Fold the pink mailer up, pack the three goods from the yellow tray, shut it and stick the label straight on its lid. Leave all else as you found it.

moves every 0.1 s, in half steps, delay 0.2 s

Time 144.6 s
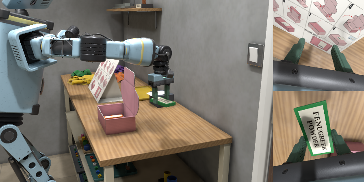C515 R524598564500600500417500444054e456532523 L424576729545585528553500415060e343562747

B486464454
B486464454
B487464454
B487465456
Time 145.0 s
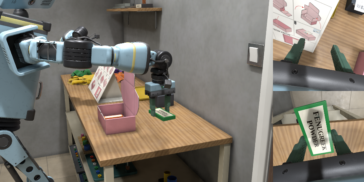C515 R518599520500600500410500457054e447532493 L445576698549585521540500408060e364562730

B488467458
B489469461
B490472465
B491477470
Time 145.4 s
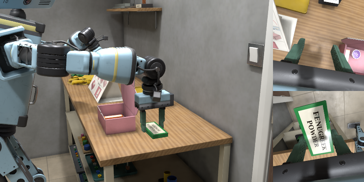C515 R509599487500600500405500468054e433532466 L457576672551585515529500404060e383562711

B493481476
B495485481
B497490487
B498495493
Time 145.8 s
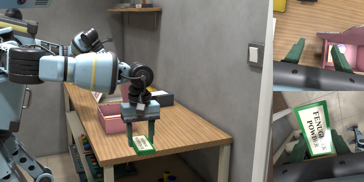C515 R497599457500600500402500478054e422532447 L466576647552585510518500402060e395562697

hold
hold
hold
hold
